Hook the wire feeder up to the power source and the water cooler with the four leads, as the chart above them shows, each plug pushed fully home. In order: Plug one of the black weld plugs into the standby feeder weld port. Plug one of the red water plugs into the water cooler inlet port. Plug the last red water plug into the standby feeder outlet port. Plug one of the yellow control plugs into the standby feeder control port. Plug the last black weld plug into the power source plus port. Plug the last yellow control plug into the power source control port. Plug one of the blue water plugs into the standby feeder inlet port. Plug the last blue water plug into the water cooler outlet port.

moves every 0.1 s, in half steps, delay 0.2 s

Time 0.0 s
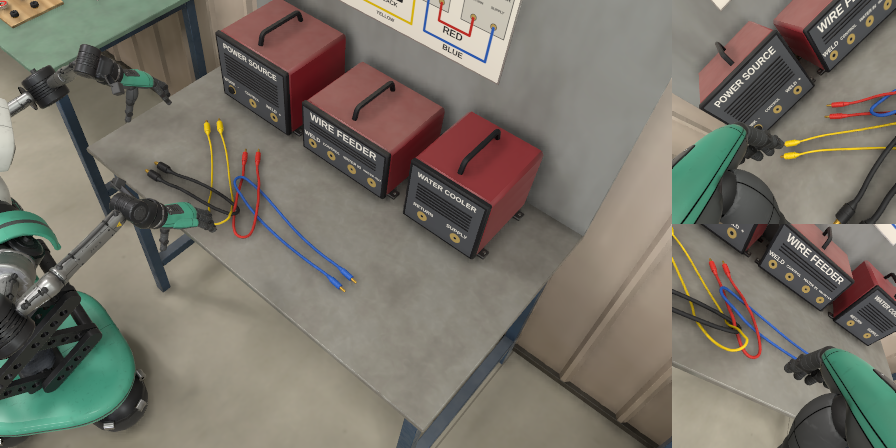C552 R414803480501600501577499563096t515488623i521606624m504606625r487607622l472604602e346765396 L379786570499600499423499436096t515512623i521394624m504394625r487393622l472396602e304788594

hold
R498492499e505504496 L498492499
R497476498501500498500e513506489 L497474498501500498500e495478493
R497456498e521498484 L496452495e493464484
R496444495e524486486 L494440494e494456478
R497442498e526478492 L497440498e499458474
R500448500e522476494 L501450503e499464474
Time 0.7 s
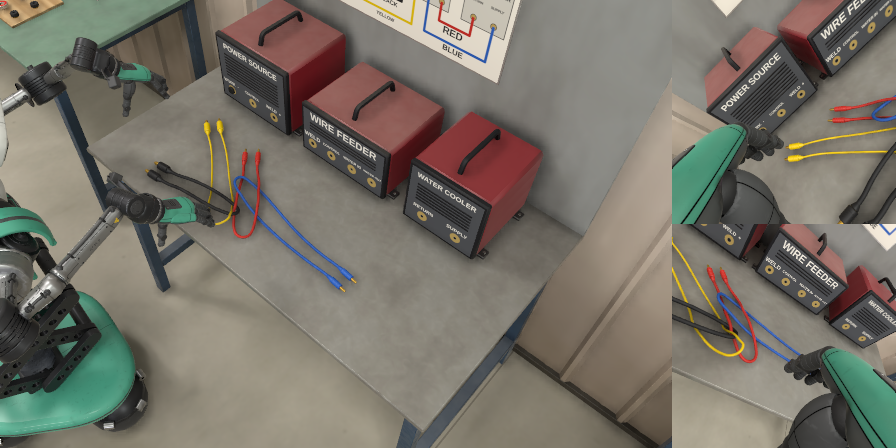C552 R413795479501600501577498563096t515488623i521606624m504606625r487607622l472604602e349764393 L379778569500600500423500436096t515512623i521394624m504394625r487393622l472396602e303781591

R502456504e520474498 L502460504e498468476
R502464504e517474498 L503468502e496472479
R502478504499500502500e513474498 L503478502e494478483
Re510488499 L503494502499500502500e496492491
R502502501
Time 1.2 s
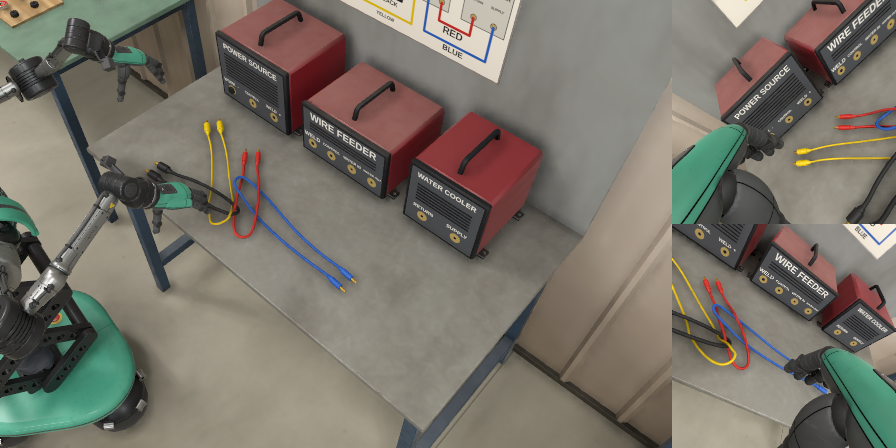C552 R413784480501600501577499563096t515488623i521606624m504606625r487607622l472604602e354758392 L379767570500600500423500436096t515512623i521394624m504394625r487393622l472396602e303773585

hold
hold
hold
B501499501
B505494504
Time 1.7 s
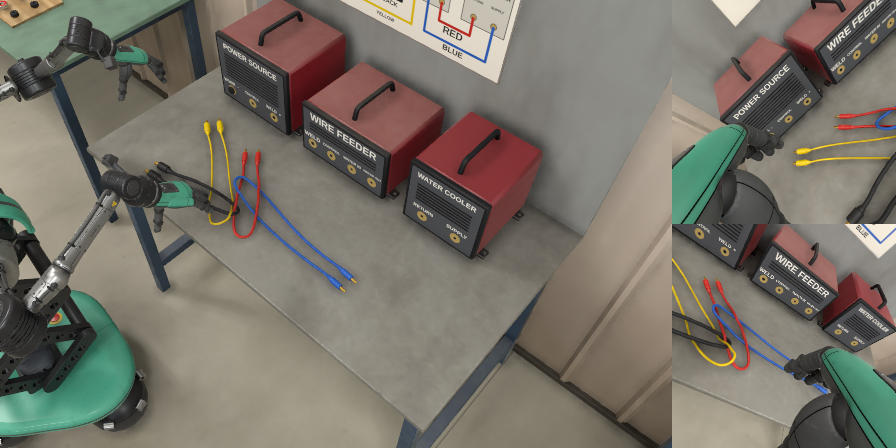C552 R414785480500600501577499563096t515488623i521606624m504606625r487607622l472604602e355758392 L379768570499600499423499436096t515512623i521394624m504394625r487393622l472396602e303773585

B513484511
B522474518
B530465524
B534460527
B537457530
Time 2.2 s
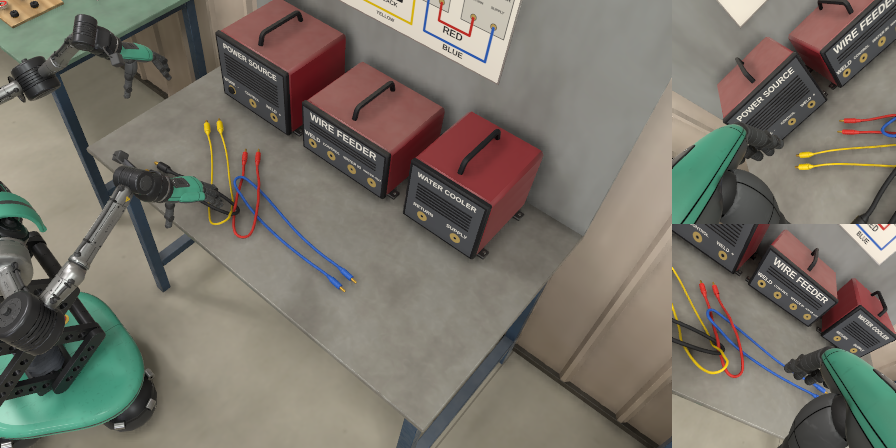C552 R426784484501600501574499567096t515488623i521606624m504606625r487607622l472604602e371758394 L387768573499600499426499433096t515512623i521394624m504394625r487393622l472396602e310773584

B536458529
B533462527
B527469522
B520477516
B510487509
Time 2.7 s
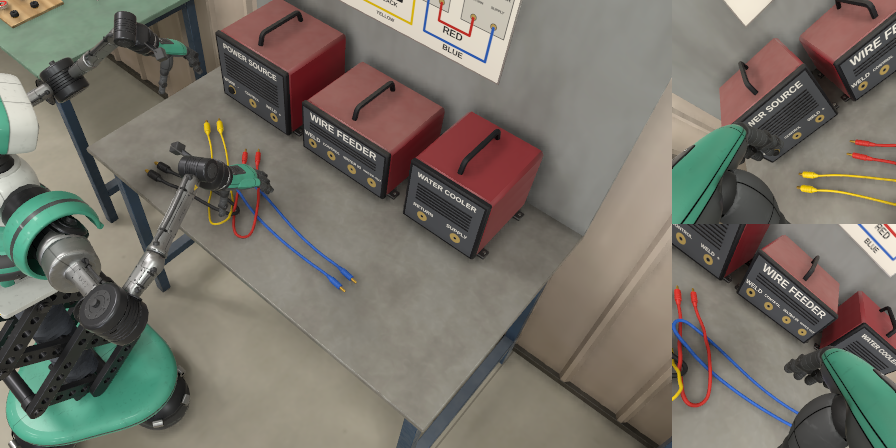C552 R452785495500600501568499574096t515488623i521606624m504606625r487607622l472604602e405758400 L405768580499600499433498426096t515512623i521394624m504394625r487393622l472396602e326773583

hold
hold
hold
hold
hold
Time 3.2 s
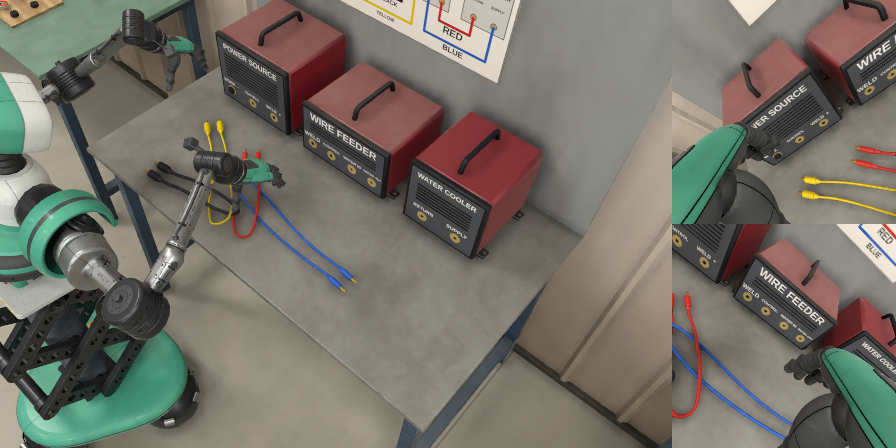C552 R454784497501600501566499575096t515488623i521606624m504606625r487607622l472604602e410758402 L406768581499600499434499425096t515512623i521394624m504394625r487393622l472396602e329773583

hold
hold
hold
hold
hold
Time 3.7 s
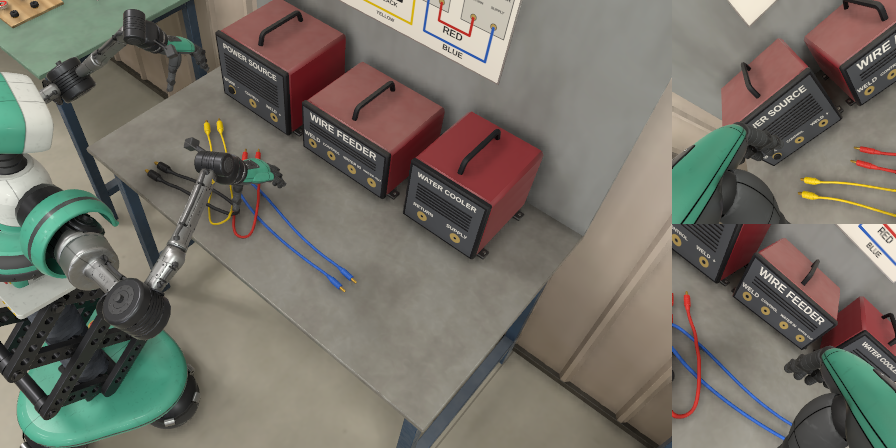C552 R455784497500600501566499575096t515488623i521606624m504606625r487607622l472604602e410758401 L407768581499600499434499425096t515512623i521394624m504394625r487393622l472396602e329773583

hold
Li499500500m500510500r500504501
Li497500500m500534493r500524499l501512505
Li495500500m501554471r501558481l504543504
Li495500500m502548457r502559455l507562480
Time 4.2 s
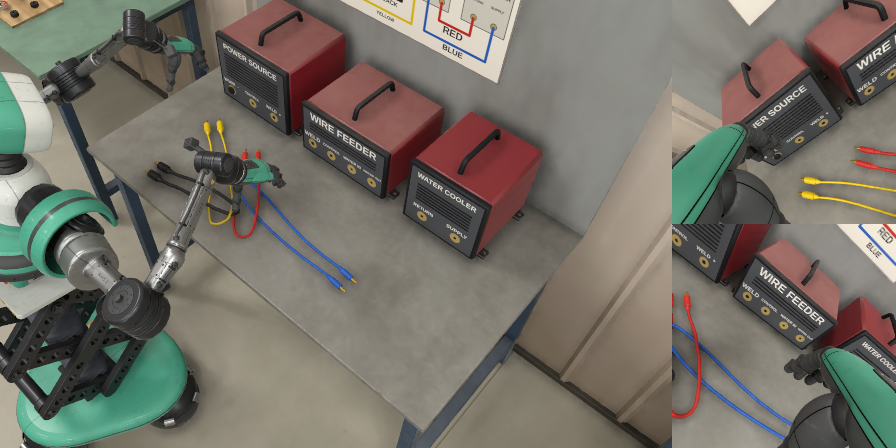C552 R455784497500600501566499575096t515488623i521606624m504606625r487607622l472604602e410758401 L407768581499600499434499425090t515512623i519394624m504419622r487411622l473404606e329773583

Lm502525463r502536451l505548456
Lm501507481r501510469l502520458
Lm500502493l500501477
Lm500501495l500499493
Lm500500496r501499496l501500497
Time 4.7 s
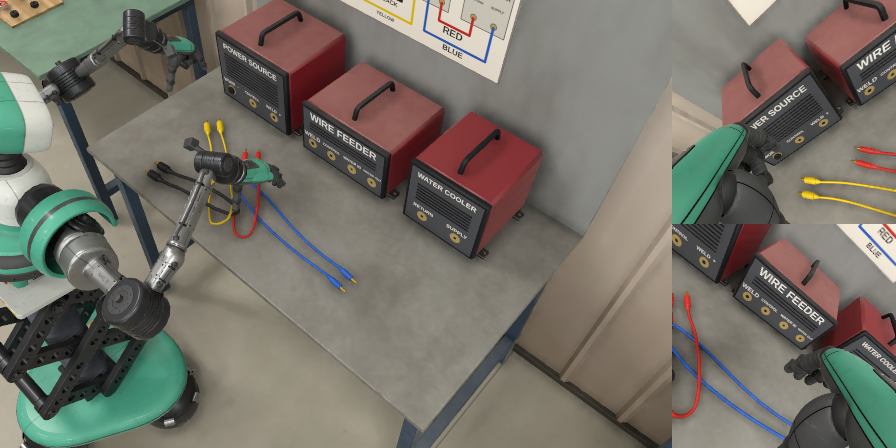C552 R455784497500600501566499575096t515488623i521606624m504606625r487607622l472604602e410758401 L407768581499600499434499425072t515512623i515395624m506456578r489461571l478461563e329773583

hold
Lr500499497
hold
hold
Ri498500500m500487500r500495501
Ri496500500m500461491r500472499l501485506
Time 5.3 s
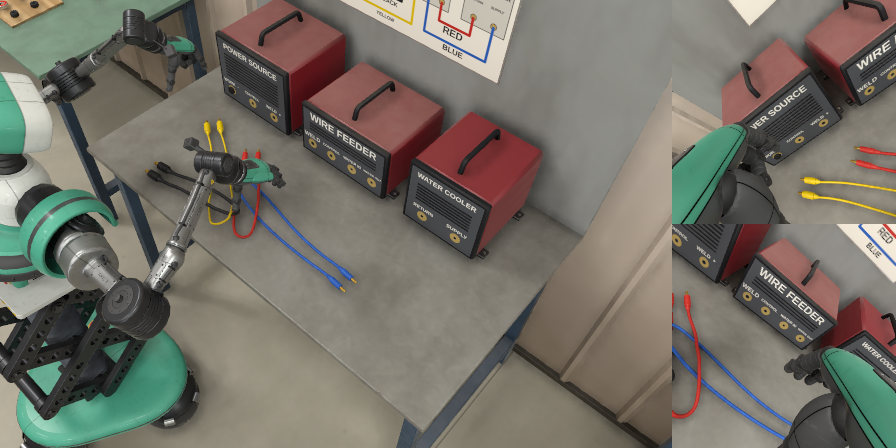C552 R455784497500600501566499575096t515488623i521606624m504606625r487607622l472604602e410758401 L407768581499600499434499425072t515512623i515395624m506456575r490460567l479461560e329773583

Ri495500500m501444468r501440477l505454502
Rm502455454r502443452l507437477
Ri498500500m502479461r505469448l506455454
Rm501495480r502494470l504484459
Rr500500490l501500481
